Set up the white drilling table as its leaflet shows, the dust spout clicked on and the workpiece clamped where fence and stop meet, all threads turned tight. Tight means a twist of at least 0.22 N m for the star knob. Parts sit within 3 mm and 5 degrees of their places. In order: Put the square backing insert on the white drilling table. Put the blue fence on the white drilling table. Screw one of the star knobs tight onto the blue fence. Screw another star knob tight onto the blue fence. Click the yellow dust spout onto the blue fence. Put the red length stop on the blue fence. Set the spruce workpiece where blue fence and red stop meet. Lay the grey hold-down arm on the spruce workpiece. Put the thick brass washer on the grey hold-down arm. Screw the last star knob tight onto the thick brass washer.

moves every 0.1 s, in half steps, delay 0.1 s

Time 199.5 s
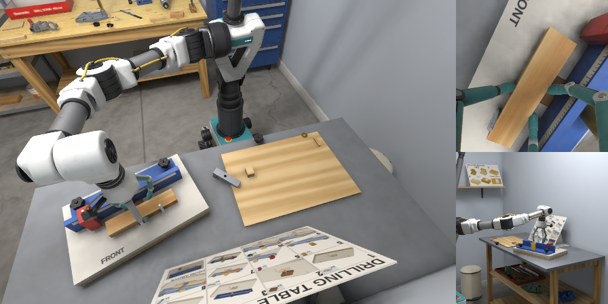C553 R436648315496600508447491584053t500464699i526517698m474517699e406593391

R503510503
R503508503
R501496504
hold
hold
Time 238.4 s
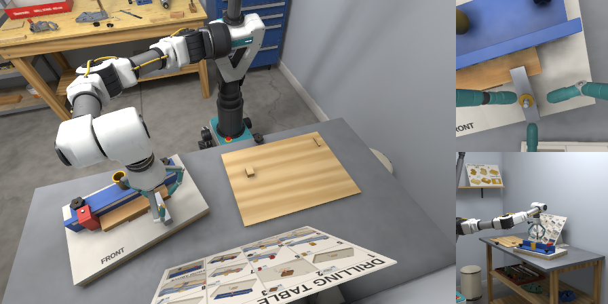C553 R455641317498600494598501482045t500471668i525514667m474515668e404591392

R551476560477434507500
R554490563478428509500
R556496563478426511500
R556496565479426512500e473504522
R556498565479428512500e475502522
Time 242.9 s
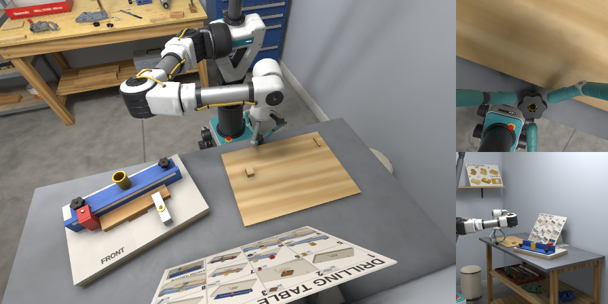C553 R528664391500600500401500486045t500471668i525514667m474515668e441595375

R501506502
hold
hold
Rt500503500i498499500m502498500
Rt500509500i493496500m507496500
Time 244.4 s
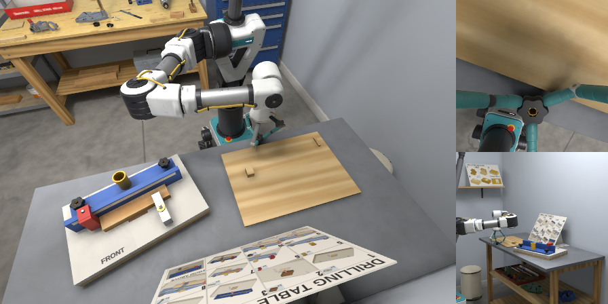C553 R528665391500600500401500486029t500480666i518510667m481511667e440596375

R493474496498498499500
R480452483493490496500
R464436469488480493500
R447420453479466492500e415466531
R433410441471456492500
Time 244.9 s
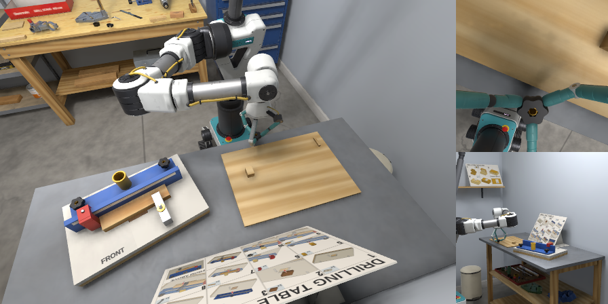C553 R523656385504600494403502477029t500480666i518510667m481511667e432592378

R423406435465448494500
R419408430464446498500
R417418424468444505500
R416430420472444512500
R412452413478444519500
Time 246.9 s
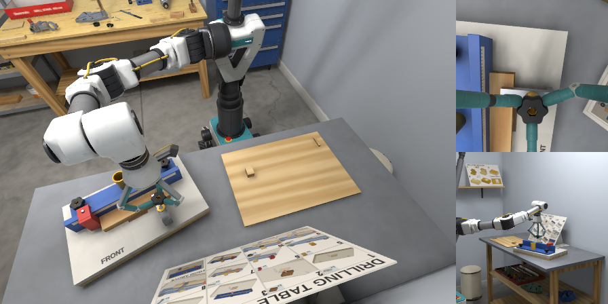C553 R453640314501600499514499401029t500480667i519510667m481511667e408592389

hold
hold
hold
hold
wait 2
R501494504
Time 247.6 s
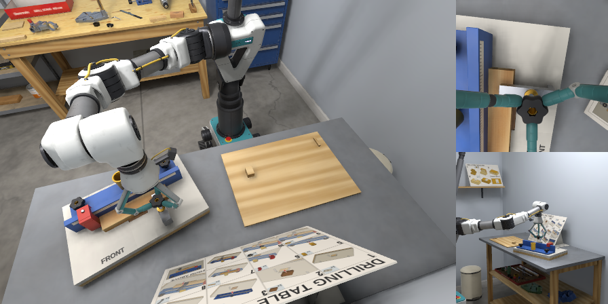C553 R452641314501600499515499401029t500480667i519510667m482511667e408593389

hold
hold
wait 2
R501500502t500506497m507496497
R499504502504502499500e507498496
R497508503506502500500
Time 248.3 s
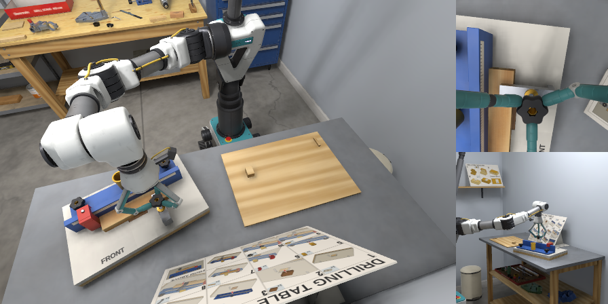C553 R452641314501600499515499401029t500480667i519510667m481511667e408592389

R499508504
R499510504504502499500
R499512504502502499500
R499512502
R501512504
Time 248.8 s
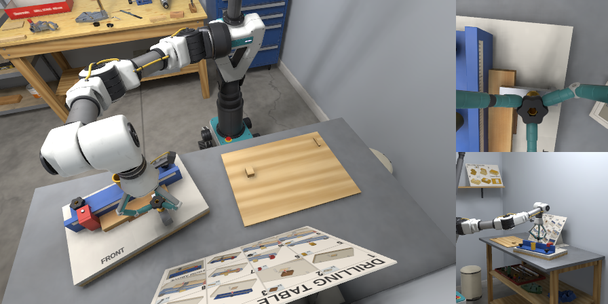C553 R452644314501600502513502401029t500480667i519510667m481511667e409593389

R501512504
R501512504
R501510502
R501506502
R501496504
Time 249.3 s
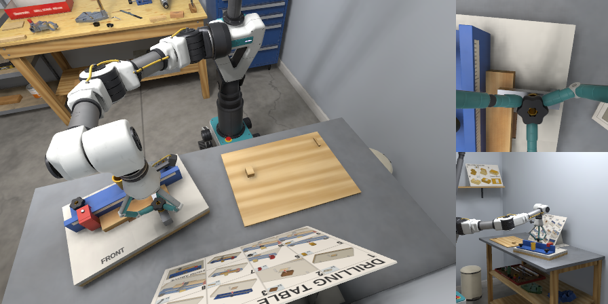C553 R452646314501600502513502401029t500480667i519510666m482511666e408594389

hold
R501496502
hold
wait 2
R501496502500548500500
R501496502500598500500
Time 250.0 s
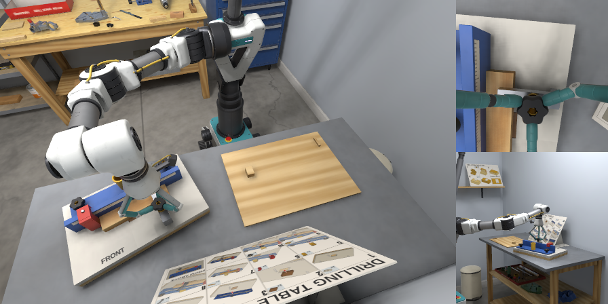C553 R452646314501600502513502401029t500480667i519510666m482511666e408594389

R502498501500636500500
R502498501498648501500i491497496m506495497
R502498501498652501500
R501498502500652500500e498500501
R501498502500654500500
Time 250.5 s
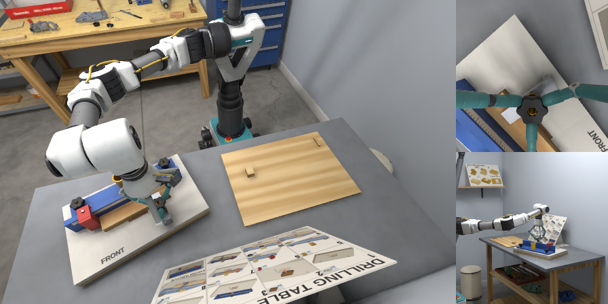C553 R452646314502600500425501433029t500480667i518510666m481510666e407595390

R501498502500654500500
R501498502500654500500
R501498502500654500500
R501498502498654501500
R501498502498654501500e502498499
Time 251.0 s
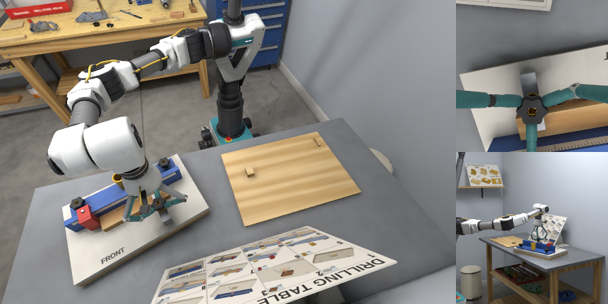C553 R452646314501600499407502537029t500480667i518510666m481510666e407595390

R501498502498654501500
R501496502500654500500
R499498502500652500500
R499498502500652500500
R499498502500654500500t500506496i493495496
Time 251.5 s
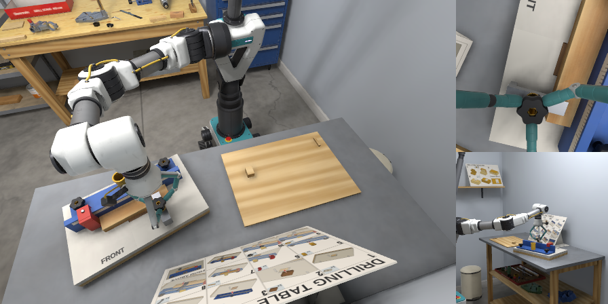C553 R452646313499600498491502600029t500480667i518510666m481510666e407594390

R501498504500654500500e510496493
R501498504500654500500
R501496504501654502500
R501496504501654502500
R501496504500654500500
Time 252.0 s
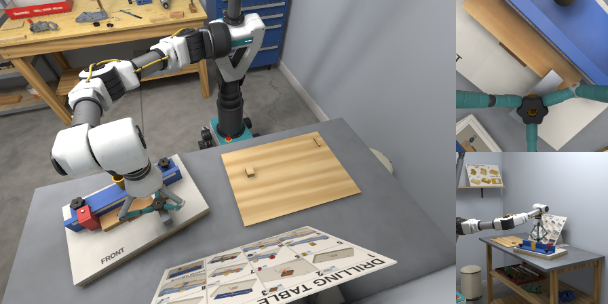C553 R451646314498600500585502553029t500480666i519510666m481511666e409594389

R501496504498654501500
R501496504500654500500
R501496504500652500500e505500496
R501496504500644500500
R501496504500604500500
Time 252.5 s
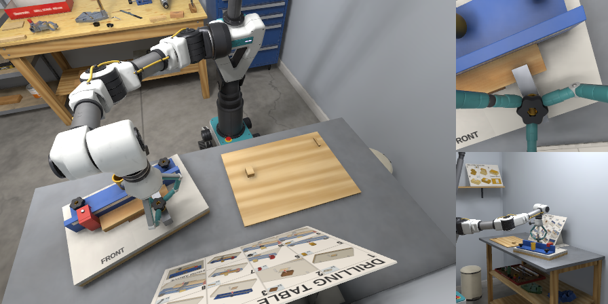C553 R452646314499600502586502448029t500480666i519510666m481511666e409594389

R501496504500558500500
hold
hold
hold
hold
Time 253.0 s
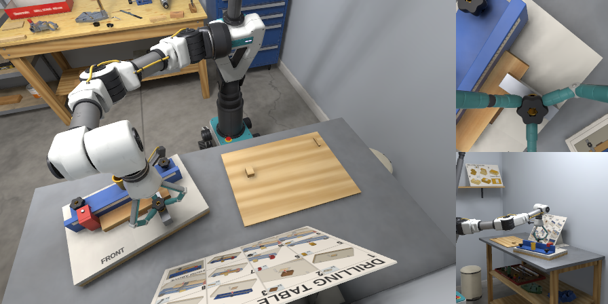C553 R452646314500600502562502422029t500480666i519510666m481511666e409594389

R501492502498500501500t500503499i496498499m503497499
R501488502496500499500t500499500i499500500m501500500
R502484501i501500500m499500500
R501482502498492499500t500499499i501501499m499501499
R503484503498452501500t500498499i501501499m498501499
R503490503500406500500t500497500i502501500m497502500
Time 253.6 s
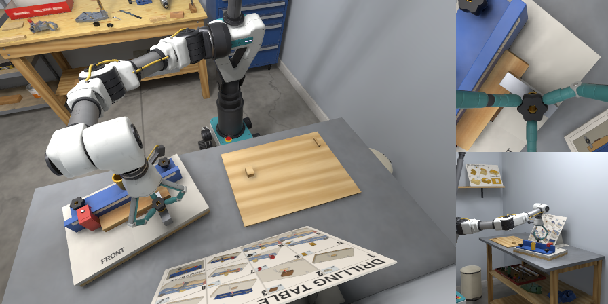C553 R452645314500600500563500422032t500478666i521511667m480511667e408593389

R503494503500370500500i502501500
R501496502500356500500t500498501
R501496502500350500500t500498501i501501501m499501501
R501496504500350500500e505498496
R501498504500348500500i500501501
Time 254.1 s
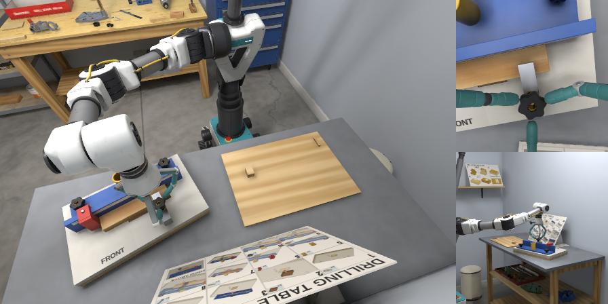C553 R452644314500600500600500506039t500474667i523512667m477513667e408593389

R501496504500348500500i500501500
R501496504500348500500
R501496502500348500500
R501498502500350500500
R501498504500350500500e502498499
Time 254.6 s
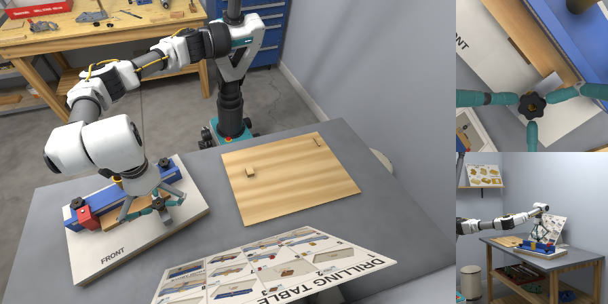C553 R452644314500600501550500587040t500473667i523513667m477513667e409593389

R501498504500348500500
R501496504499348498500
R501496502499348498500
R501496502500348500500
R501496502500348500500
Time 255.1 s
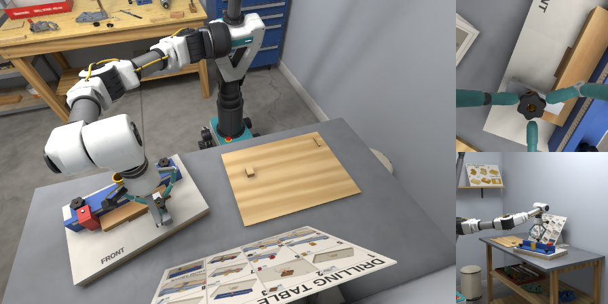C553 R452644314500600500437500578040t500473667i523513667m477513667e408593389

R503496503500350500500
R501496504500350500500
R501498504500348500500e503498497
R501498504500348500500
R501498504500348500500
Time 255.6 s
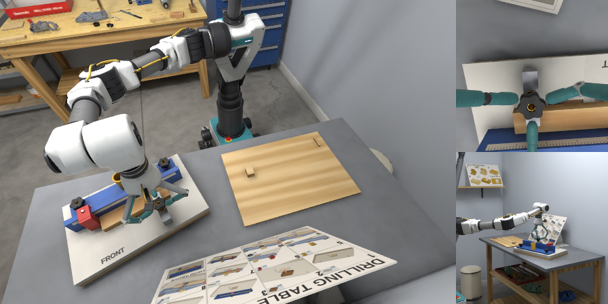C553 R452644314499600500402500481040t500473667i523513667m477513667e408593389

R501498504502348499500
R501502504502356499500t500503500i498499500m502498500
R502506501500398500500t500505500i496498500m504497500
R502506501500444500500t500505500i496498500
R501504502t500504500i496498500m504498500
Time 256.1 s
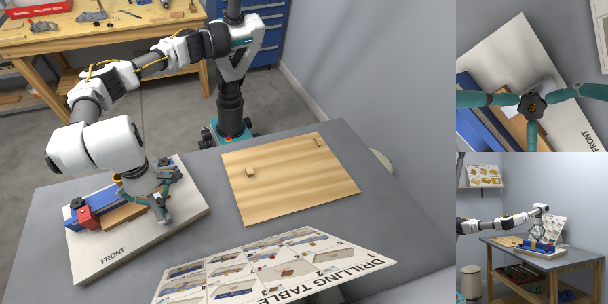C553 R452645314500600500455500411035t500477667i521512667m479512667e408594389

R501502504500502500500t500501499i499499499m502499499
R501500502500546500500t500503498i496497498m504498498
R501500502500594500500t500506496i493496496m507496496e501498502
R501500502500630500500
R501498502498644501500t500506497
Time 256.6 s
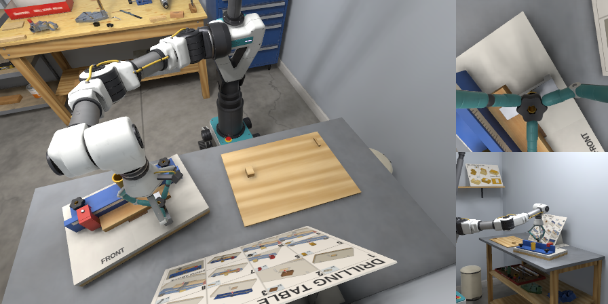C553 R452645314500600500444500417030t500479666i519510667m482511666e408594389

R501498502500650500500
R501498502500650500500
R501498502500652500500
R501498502498652501500
R501498502498652501500
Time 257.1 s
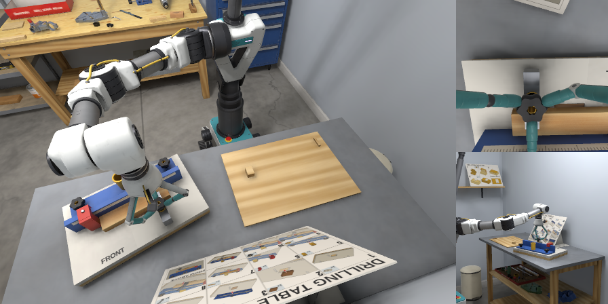C553 R452646314500600500400500509029t500479666i518511666m482510666e408594389

R501498502500652500500e505498496
R501498502500650500500
R501498502500650500500
R501498504500650500500
R501498504500652500500
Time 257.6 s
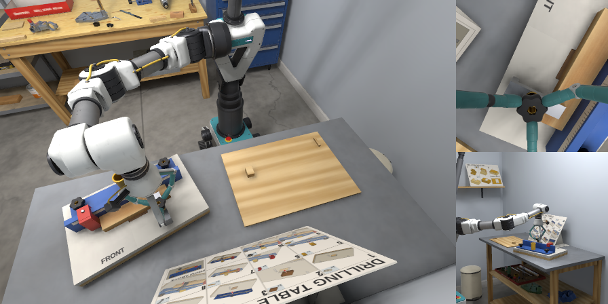C553 R452646314500600500461500592029t500479666i518511666m482511666e408594389

R501498504500652500500
R501498502500652500500
R501498502501652502500e507498496
R501498502501652502500t500505498m506495497
R501498502500650500500
